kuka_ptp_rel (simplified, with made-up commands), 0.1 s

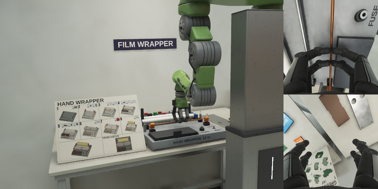R joints 35 17 80 16 120 148 28, 495 -494 312, 0 0 -100, 56 83 0, 115, tips 19 -65 147, 18 66 147, -18 66 147, -18 -65 147. L joints -10 -45 43 107 134 128 145, 308 160 90, 6 1 -100, -100 -1 -6, 0, tips 18 8 130, 18 -8 130, -18 -8 130, -18 9 131. Torso joints 837. Base. Camera -866 738 462, 95 -29 -15, -30 -95 -4

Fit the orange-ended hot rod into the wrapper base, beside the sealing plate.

R: PTP_REL {A1 0.01, A2 -0.04, A3 0.06, A4 0.00, A5 -0.01, A6 0.02, A7 -0.02}
R: GRIP(115.5)
L: PTP_REL {A1 0.29, A2 -0.01, A3 -0.08, A4 0.05, A5 0.32, A6 -0.10, A7 -0.16}
